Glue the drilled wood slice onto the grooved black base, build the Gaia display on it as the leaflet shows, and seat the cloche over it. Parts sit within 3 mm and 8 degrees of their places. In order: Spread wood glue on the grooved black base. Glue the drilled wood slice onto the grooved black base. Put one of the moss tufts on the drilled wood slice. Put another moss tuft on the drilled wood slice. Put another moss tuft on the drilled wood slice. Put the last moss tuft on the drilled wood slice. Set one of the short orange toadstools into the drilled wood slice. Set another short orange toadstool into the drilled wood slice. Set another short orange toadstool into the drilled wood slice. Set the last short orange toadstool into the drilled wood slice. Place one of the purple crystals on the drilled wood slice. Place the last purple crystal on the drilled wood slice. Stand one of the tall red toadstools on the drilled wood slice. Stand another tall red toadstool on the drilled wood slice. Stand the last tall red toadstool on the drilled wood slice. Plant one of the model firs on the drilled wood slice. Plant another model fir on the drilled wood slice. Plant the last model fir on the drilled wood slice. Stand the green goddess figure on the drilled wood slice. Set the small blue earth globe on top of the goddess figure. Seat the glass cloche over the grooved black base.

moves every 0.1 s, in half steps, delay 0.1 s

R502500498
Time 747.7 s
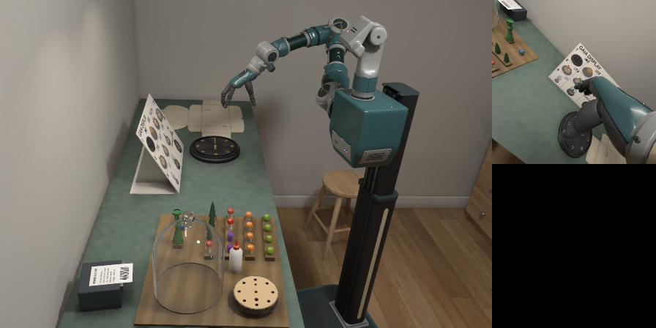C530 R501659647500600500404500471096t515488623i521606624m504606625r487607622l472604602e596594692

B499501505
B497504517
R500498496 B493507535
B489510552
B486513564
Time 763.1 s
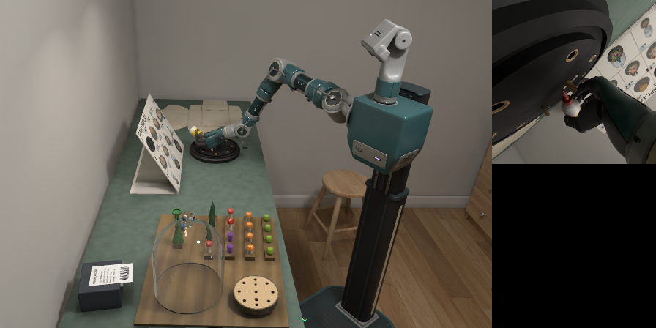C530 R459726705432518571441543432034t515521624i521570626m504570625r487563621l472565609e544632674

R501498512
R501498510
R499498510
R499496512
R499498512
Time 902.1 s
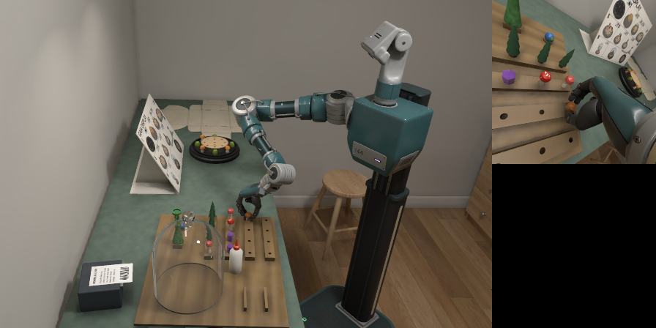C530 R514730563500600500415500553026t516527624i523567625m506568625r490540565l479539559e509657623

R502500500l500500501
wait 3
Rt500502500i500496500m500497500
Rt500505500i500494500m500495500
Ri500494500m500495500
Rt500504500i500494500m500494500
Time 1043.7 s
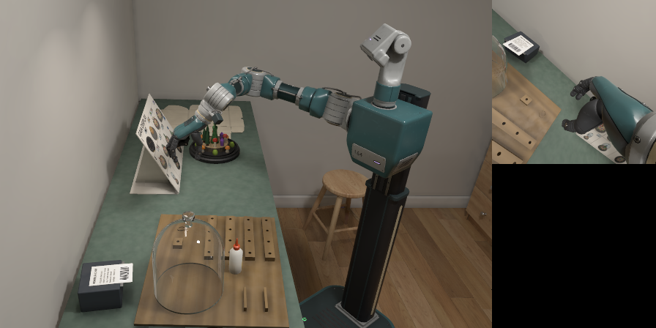C530 R459671552500600501402500479054t515512625i523581626m506582626r490540566l478539559e512632635

R508484362498490502500
R512482360500490502500
R516482361500490502500
R520482361500492502500
R526484363498492502500e509488374
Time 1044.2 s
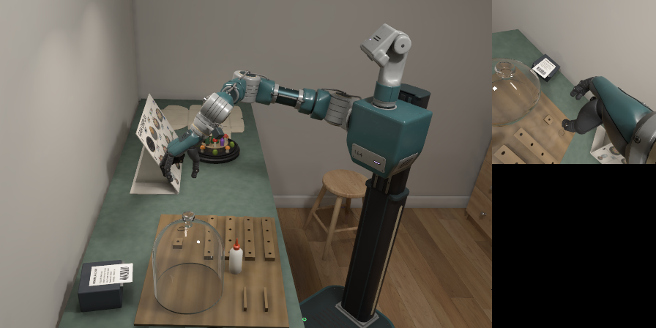C530 R461667517501600500404501471054t515512625i523581626m506582626r490540566l478539559e506627605

R530488367498492502500e519488379
R531492378498492502500
R530504402500494502500
R522516431500496502500
R514520463
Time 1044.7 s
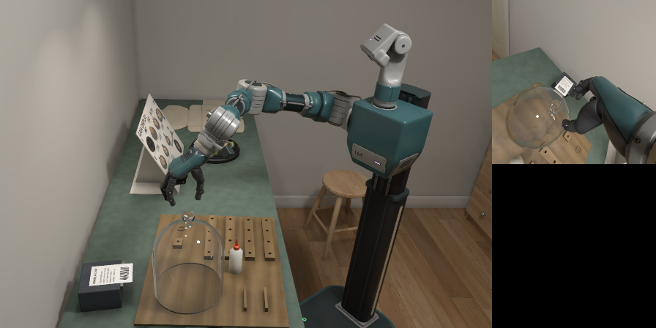C530 R467665485500600500406500465054t515512625i523581626m506582626r490540566l478539559e511625575

R507512486498498500500
hold
hold
hold
R504500498
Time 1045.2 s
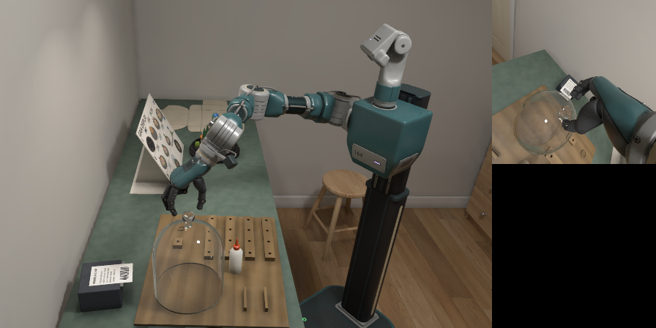C530 R469668480500600500407500463054t515512625i523581626m506582626r490540566l478539559e512627571

hold
R504500500
R506498502
hold
hold
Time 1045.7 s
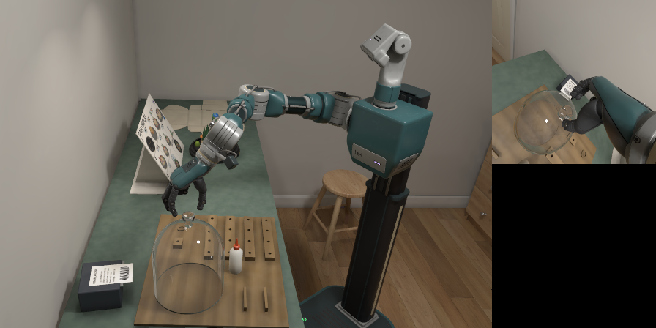C530 R469668480500600500407500463054t515512625i523581626m506582626r490540566l478539559e512627571

hold
R510522503t500502500i500498500m500497500
R514546505t500505500i500495500m500494500
R512554505
R506542502t500504500i500495500m500494500e498514504
R504526500t500504500i500496500
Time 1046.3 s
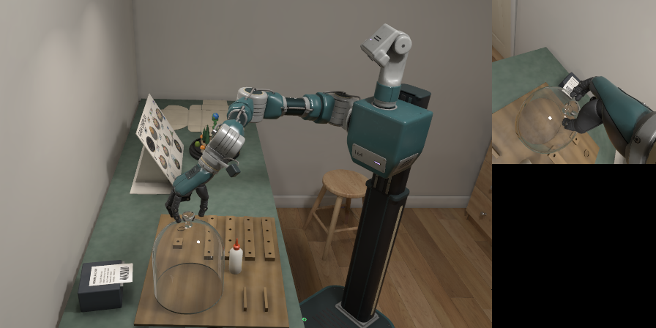C530 R470675481500600500407500463046t515516625i523577626m506577626r490540566l478539559e511630573

R504514500t500503499m500498499
Rt500508498i500495499m500496498r500500498l501501498
R502502500t500501500i500499500m500499500r499500500l501500500
R502500500m501501501r500500501
Rt499498501i500502500r500500501
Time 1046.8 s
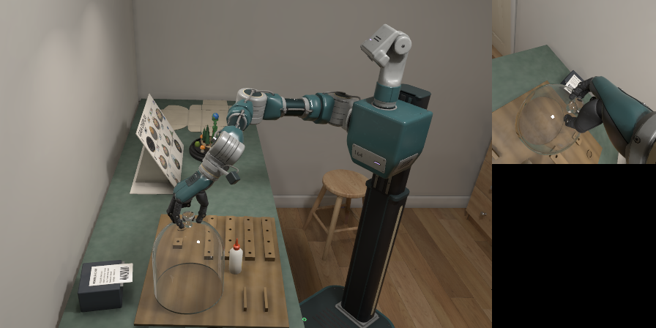C530 R470679481500600500407500463033t516523624i523571625m506571625r490540565l479539558e510631573

Rm500501500l500500501
hold
hold
R504498502
hold
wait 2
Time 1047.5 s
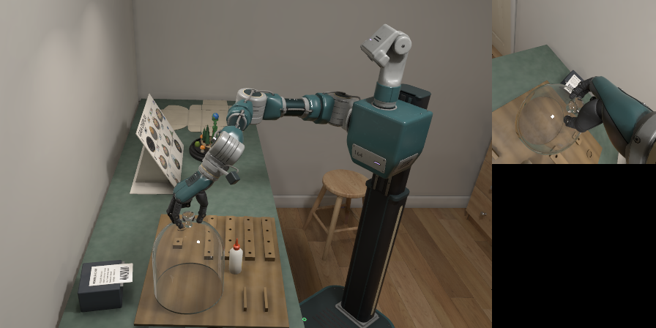C530 R470679481500600500407500463037t515521625i523573625m506573625r490540566l479539560e510631573

Rt500504500i500498500m500497500
Rt500506500i500496500m500495500
Ri500496500m500495500
Rt500505500i500496500m500495500
Rt500505500i500496500m500495500
Rt500505500i500496500m500495500
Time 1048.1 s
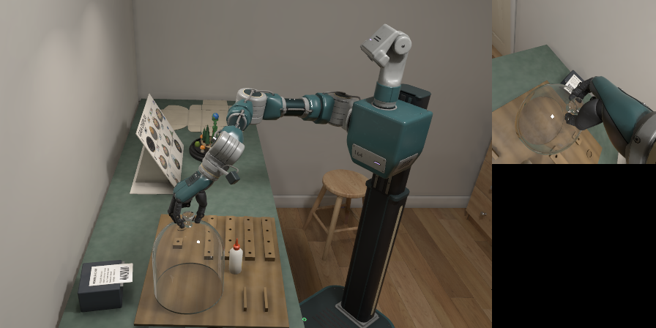C530 R470679481500600500407500463027t515527625i523569625m506568625r490540566l479539560e510631573

Rt500505500i500496500m500495500
Rt500500499i500496500m500495500
R502498500t500499500i500496500m500495500
Ri500495500m500500499
Ri500497500
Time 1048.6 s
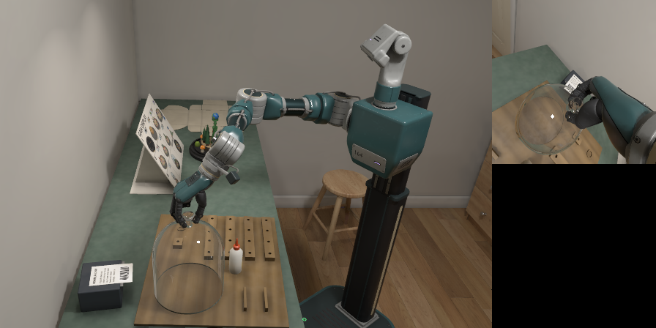C530 R470679481500600500407500463018t515529624i524563625m506561626r490540566l479539560e510631573

Rt501510497i500497499m500495498r500500499l500500499
Rt502519494i499494497m500490497r500500497l501500497
Rt501514496i499495498m500492498
Rt501515496i499494498m500491497r500500497l501501497
Rt501516495m499491496r500500497l501500497
Rr500500497l500500498
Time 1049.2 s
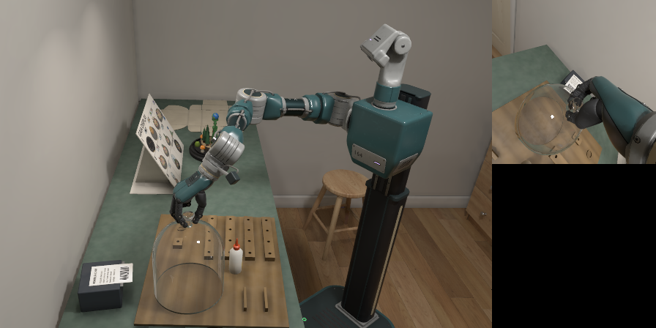C530 R470679481500600500407500463014t516531624i524561625m506560625r490540563l479539557e510631573

Rr500500497l500500498
Rr500500497l500500498
hold
Rt501515495m500491496r500501498l500501498
hold
R504494500
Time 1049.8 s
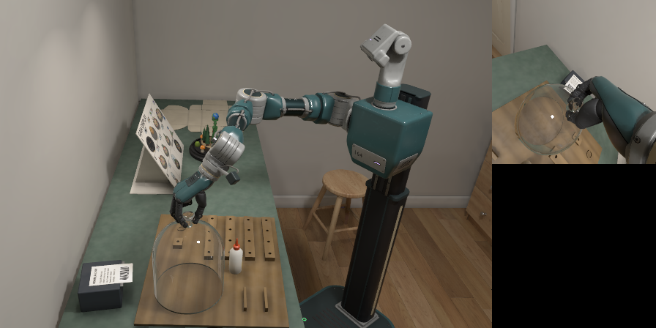C530 R470679481500600500407500463013t516532624i524560625m506560625r490541558l479540552e510631573

Rr499501499l500501499
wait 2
R504488500t500515495m500490496r500501499l500501500
R504480500
R504464500t500516495r500501499
R504446500t501519494i498492498m500489495r500501499
R506424500t501521493i498491497m499488494
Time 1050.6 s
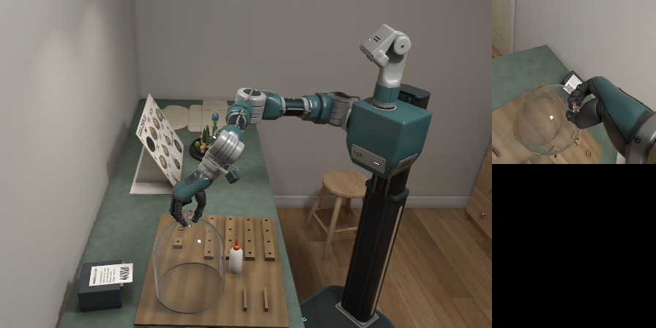C530 R470677481500600500407500464013t515532624i524561625m506560625r490542556l478542551e510630574

R504400500i498490497m499487494
R504382504i498490496
R505374510e517448489
R505374524500502500500e516444499
R506374536e516442509
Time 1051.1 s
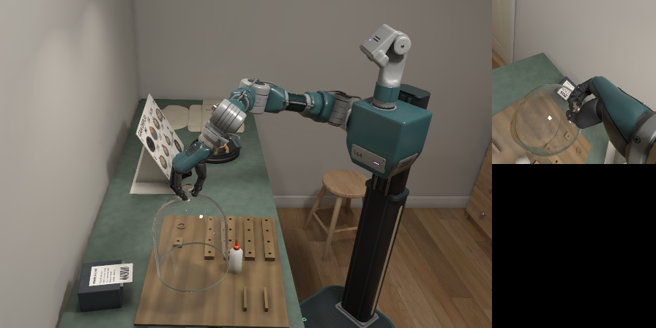C530 R470655482500600500407500463012t515533624i523561625m506560625r490543556l478542551e513621573

R505386556500506500500e510448529
R506402576500508500500
R506422597500510500500
R506440611502510500500
R507460621502510500500
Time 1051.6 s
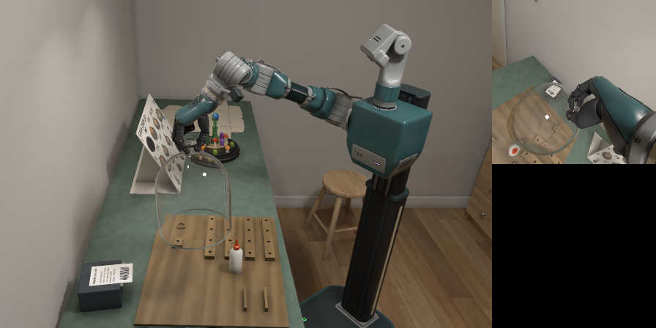C530 R471630498500600499405500468012t515533624i523560624m506559625r490543556l478542551e513609583

R509474627500512498500e490500606
R509484631500512498500e494510610
R509488631500512498500e502514612
R509492631502512500500e506520607
R509492631502512500500e512522605
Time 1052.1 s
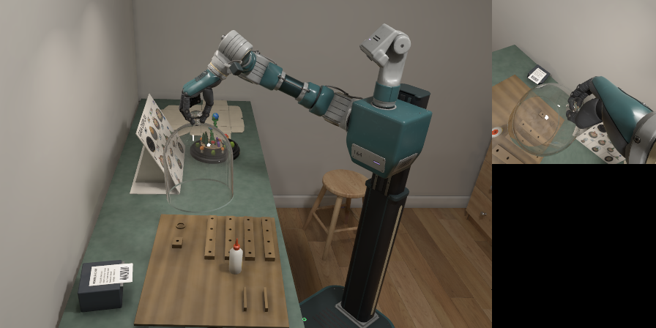C530 R471625530500600499403500478012t515533624i523560624m506559625r490543556l478542551e511610611

R509494631502512500500e516528601
R507494631500512498500e522530597
R507492631500512498500e527534594
R507492631500512498500e531536588
R509492631502512500500i499492498m500487493e535538584
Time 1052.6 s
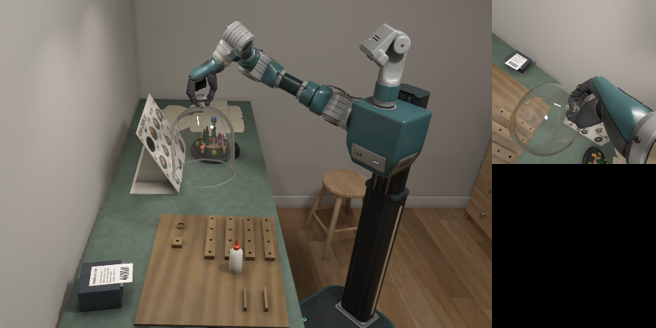C530 R472625563500600499401500488012t515533624i523560624m506559625r490543556l478542551e516617637

R509492631502512500500
R509490631500512500500
R509490629500512500500
R507492629500512498500
R507492629502512498500
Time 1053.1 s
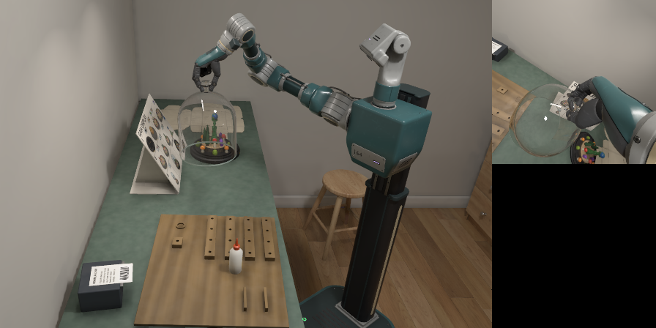C530 R472625597500600499400500499012t515533624i524561625m506559625r490543556l478542551e525628656

R507492631502512500500
R509492631500512500500
R509492627500512500500
R507492621500512500500
R507490621502512500500
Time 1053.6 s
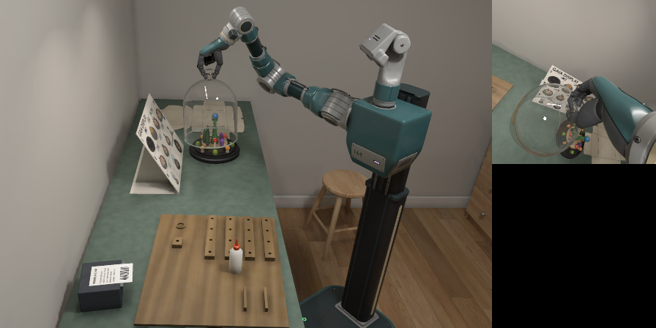C530 R473625630500600499400500509012t515533624i524561625m506560625r490543556l478542551e534638667

R507490625502512500500
R509490629502512500500
R509492631500512500500
R507492629502512500500
R507492629502512502500
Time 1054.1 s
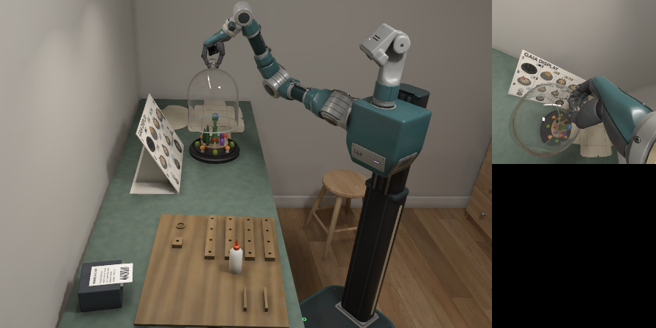C530 R474625663500600499402501520012t515533624i524561625m506560625r490543556l478542551e541644672

R505498622502512502500
R505508616502510500500
R504528600502510500500
R505548582502508500500
R505570558502506500500
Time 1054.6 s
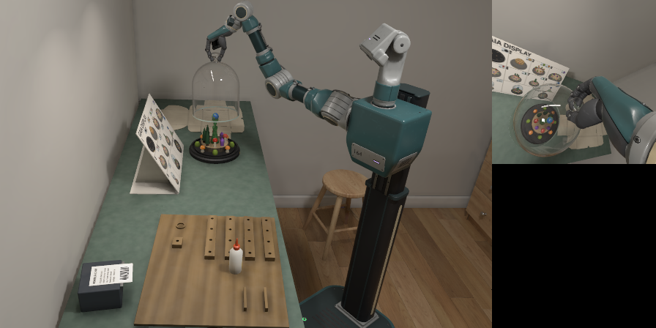C530 R474628694500600499404501529012t515533624i524561625m506560625r490543556l478542551e543646674

R504584538
R503592518
R502588504500500502500i498490497m499486493
R502558496
R502520494
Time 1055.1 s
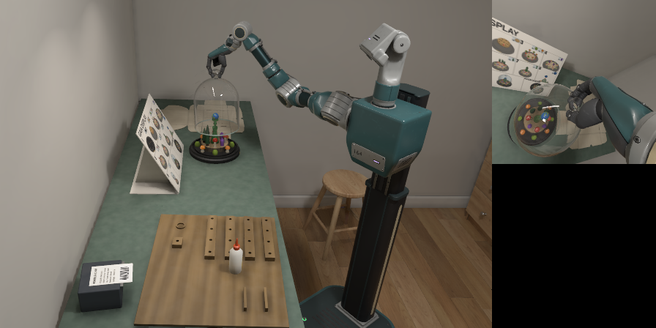C530 R475651704501600500405500532012t515533624i524561625m506560625r490543556l478542551e556657679

hold
hold
hold
hold
hold
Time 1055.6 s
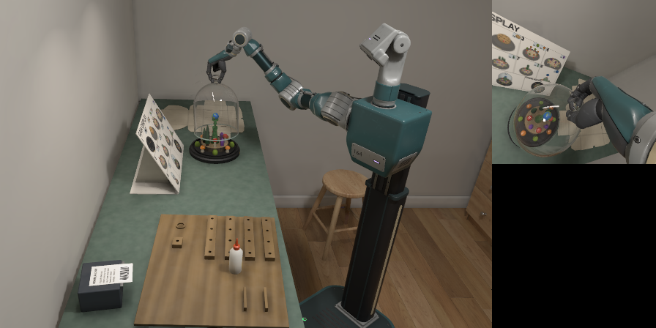C530 R475655703500600500405500532012t515533624i523561625m505559625r490543556l478542551e558659680

hold
R502490494
hold
hold
hold
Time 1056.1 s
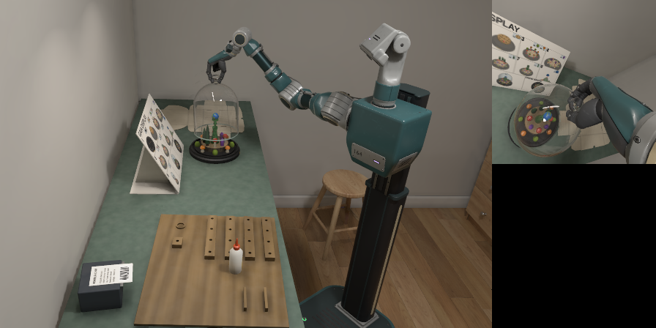C530 R475655703500600500405500532012t515533624i523561625m505559625r490543556l478542551e558659680

R502514498
R502532498
R504534498
R504516498
R504502496
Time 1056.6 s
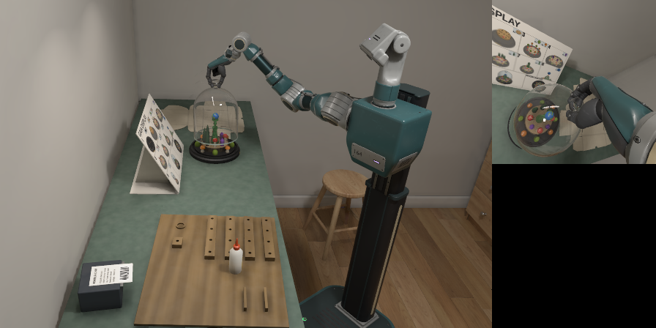C530 R474660703500600500405500532012t515533624i523561625m505559625r490543556l478542551e561662680

hold
hold
hold
R502492496502500502500
R502494494506500504500
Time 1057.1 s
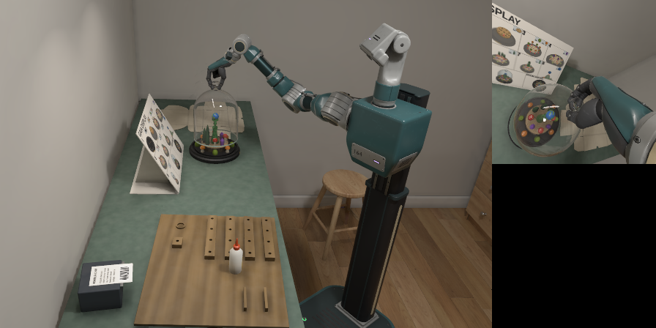C530 R475662703500600500405500532012t515533624i523561625m505559625r490543556l478542551e562662680

R504498494508500504500e502514496
R504502494508500504500t501519493m500486492
R504504494506500504500
R504504494506500504500
R504502496
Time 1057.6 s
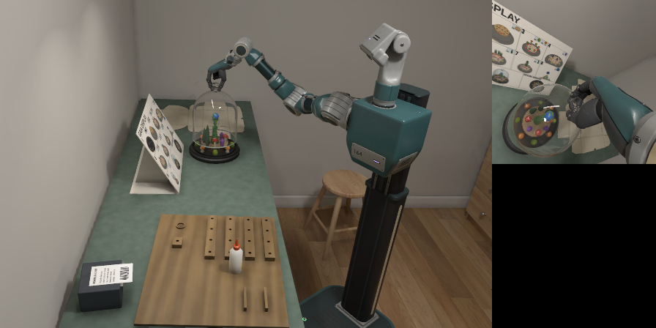C530 R475664703496600506405495532012t515533624i523561625m506559625r490543556l478542551e564666680

R502500496
R502494496502500500500
hold
hold
R502492498
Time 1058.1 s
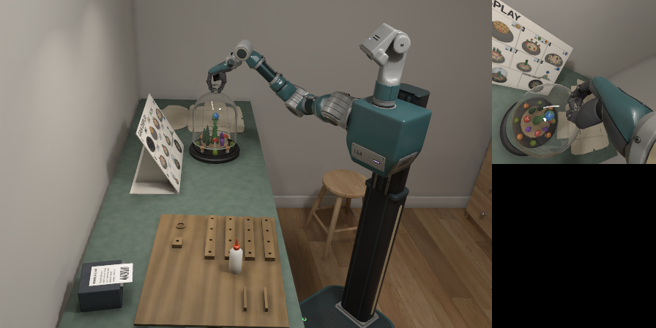C530 R475665702496600508405493532012t515533623i523560625m506559625r490543556l478542551e566667680

hold
R502492498
R504494500
R504496502
R504502504
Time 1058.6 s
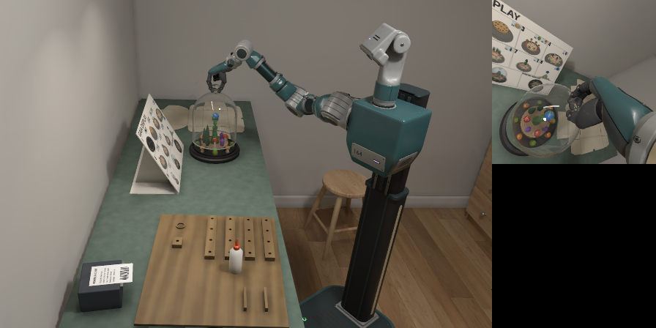C530 R475665703496600508405493532012t515533623i523560625m506559625r490543556l478542551e566667680

R504508500
R504516498
R502520496
R502522498
R502520496
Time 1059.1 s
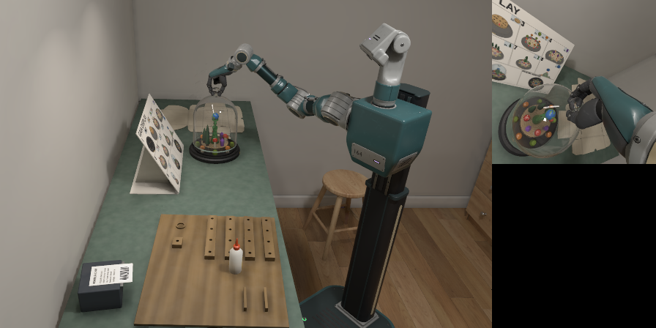C530 R475670704496600508405493532012t515533623i523560625m506559625r490543556l478542551e568669680

R502514496
R502508496
R502504496
R502502496
R502498496
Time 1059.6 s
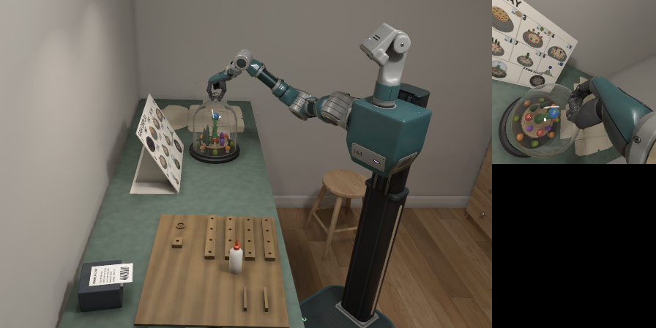C530 R475676704496600508405493532012t515533623i523560625m506559625r490543556l478542551e570671680

R502498494
R502502494
R502504496
R502504496
hold
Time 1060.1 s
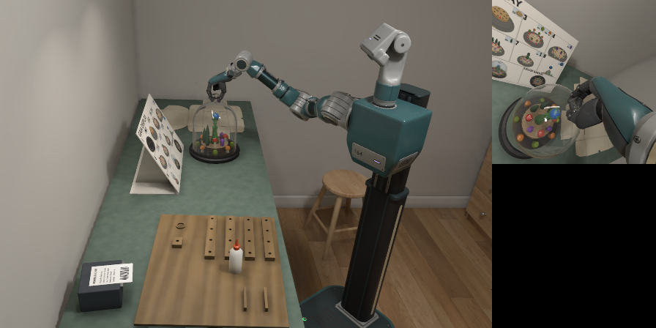C530 R475676703495600508405492532011t515533623i523560625m506559624r490543556l478542551e571671680

hold
R500492498500500500500
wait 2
R502494496
R502492496
hold
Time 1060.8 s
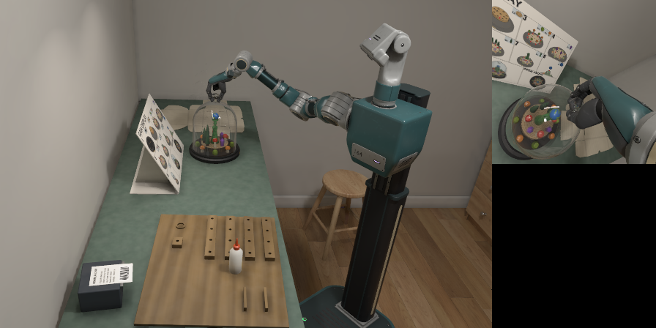C530 R475676703495600508405492532011t515533623i523560625m506558624r490543556l478542551e571671680

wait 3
R502498498t500509498i499496499m500493497
Rt500499500i500499500m500499500
Ri500501500m500501500
Rt500499500i500501500m500502500
Rt500499500i500502500
Rt500498500i500503500m500503500
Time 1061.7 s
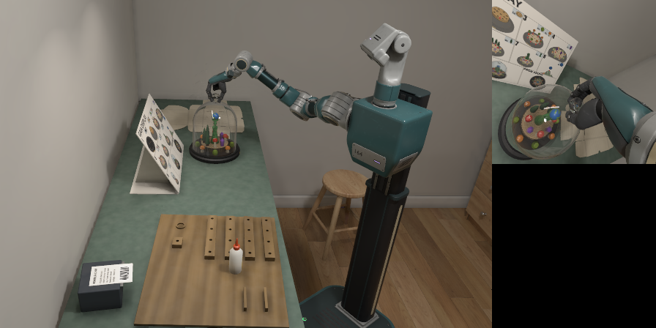C530 R475676703495600508405492532016t515530624i524562625m506561625r490543556l478542551e571671680

Rt500491500i500510500m500511500r500499504l501498502
Rt500484500i500516500m500516500l500499503
Rt500482500i500518500m500520500r500498507l501498506
Rt500488500m500513500l500500504
Rr500501503l500500502
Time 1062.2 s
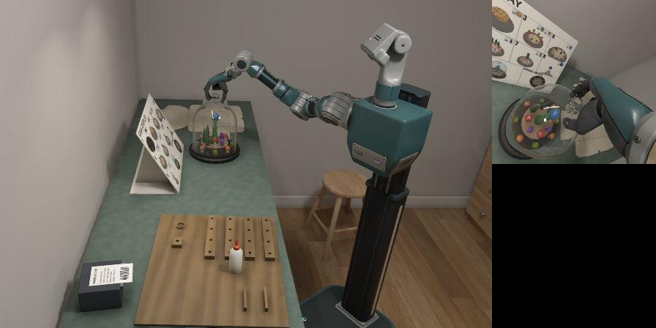C530 R475676703495600508405492532052t515513624i524580626m506580625r490541562l478540556e571671680

Rr500500502l500500502
Rr500500502
Rr500499502
R502492498l501500501
R502482498
R504466496r500500501
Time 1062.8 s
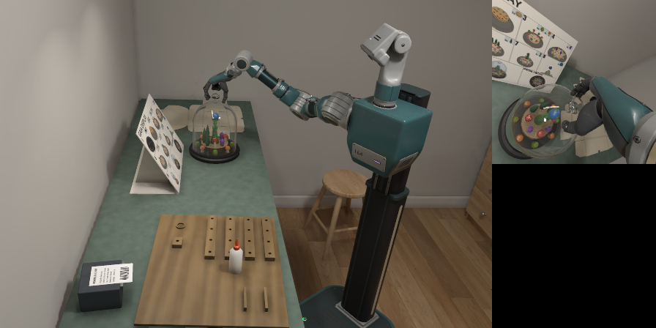C530 R475675703495600508405492532058t515510624i524583625m506584625r490541565l479540559e571671680

R506452494l500499501
R515440485500500498500
R528434474e486486501
R544438460
R559450449
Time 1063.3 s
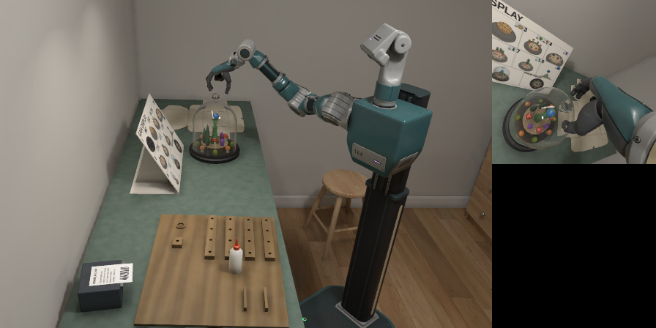C530 R479662700495600508405493532058t515510624i524583625m506584625r490541566l479539560e568667681

R567464444
R567474444
R557480453e530502506
R542486462e533488510
R527492476e529484510
